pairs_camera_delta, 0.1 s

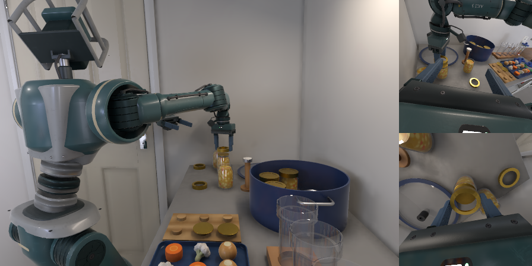R 119 73 1141, 4 98 17, -83 -6 55, 65. L -78 -34 1120, 83 28 -48, -53 15 -83, 100. Base. Camera 392, -4 -99 -17

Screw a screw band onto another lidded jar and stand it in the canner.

R: position x=-2 y=+22 z=-1 rotation rx=-0.1 ry=+0.0 rz=+0.1 grip=-10 | L: position x=+0 y=+0 z=+0 | base forward=+0 left=+0 turn_left=+0.0
